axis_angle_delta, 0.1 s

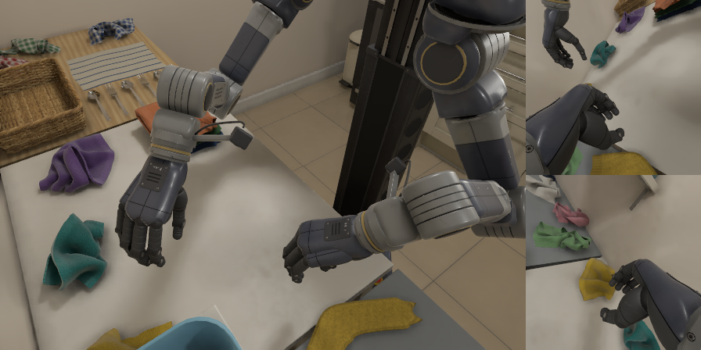R 566 129 961, 14 10 -99, 79 58 17, 42, tips 15 18 125, 21 75 125, 4 75 125, -12 76 122, -27 78 109. L 370 256 903, 6 -6 -100, -72 69 -9, 24, tips 15 -27 124, 21 -66 126, 4 -66 125, -12 -67 121, -27 -69 109. Base. Camera 604 459 1415, -39 -59 -71, -83 55 0

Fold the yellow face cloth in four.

right position: 1.9 1.3 -3.7; rotation: -0.47 0.83 0.31 2.4; gripper: 4.1; thumb: 0.0 -0.1 0.0; index: 0.0 0.0 0.0; middle: -0.1 0.0 0.0; ring: 0.0 0.0 0.0; little: 0.0 0.0 0.0
left position: 0.0 0.0 0.0; gripper: 2.4; thumb: 0.0 0.0 0.0; index: 0.0 0.0 0.0; middle: 0.0 -0.1 0.0; little: 0.0 0.0 0.0
base: 0.0 0.0 0.0
